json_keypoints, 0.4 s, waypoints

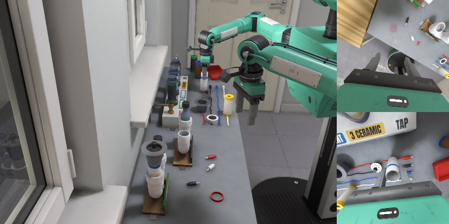R 425 -484 102, 0 0 -100, -27 -96 0, 37. L 522 322 313, 0 0 -100, 11 -99 0, 70. Base. Camera 909 1187 828, -15 -86 -48, -99 17 1
{"right": {"points": [425.1, -483.9, 222.3, 432.2, -456.7, 102.2, 417.1, -511.5, 102.4]}, "left": {"points": [521.6, 322.7, 433.0, 526.6, 277.5, 313.1, 517.1, 367.3, 312.9]}, "base": [0.0, 0.0, 0.000]}

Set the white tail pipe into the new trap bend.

{"right": {"points": [446.5, -430.5, 285.8, 451.4, -409.9, 165.8, 441.0, -451.7, 165.9]}, "left": {"points": [521.3, 323.0, 433.1, 526.3, 277.5, 313.3, 516.8, 367.3, 312.9]}}
